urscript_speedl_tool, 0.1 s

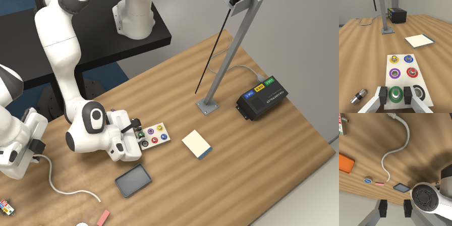R -276 1062 344, 36 93 -9, 25 0 97, 27. L 46 1224 494, 85 43 32, 36 0 -93, 27. Camera 1262, 12 90 43, 99 -13 0

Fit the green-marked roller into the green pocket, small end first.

speedl(in_tool([0.000, 0.000, 0.000, 0.00, 0.00, 0.00]), a=5) # right
rq_move(169) # right
speedl(in_tool([0.172, -0.052, -0.063, 0.00, -0.42, 0.00]), a=5) # left
rq_move(170) # left
